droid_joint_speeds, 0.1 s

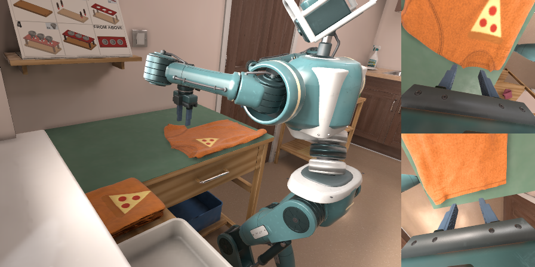R joints 104 45 -111 100 98 -78 -39, 471 -219 122, -1 0 -100, 100 1 -1, 50. L joints 101 45 -107 103 95 -80 -34, 463 203 124, 1 2 -100, -100 0 -1, 50. Torso joints 348. Base. Camera -373 836 516, 69 -61 -39, -64 -77 7

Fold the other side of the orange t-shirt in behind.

[-0.18, -0.22, 0.04, -0.47, 0.01, 0.04, -0.23, 0.55, -0.14, -0.17, 0.02, -0.46, 0.02, 0.02, -0.28, 0.54, 0.001, 0.000, 0.000, 0.00]
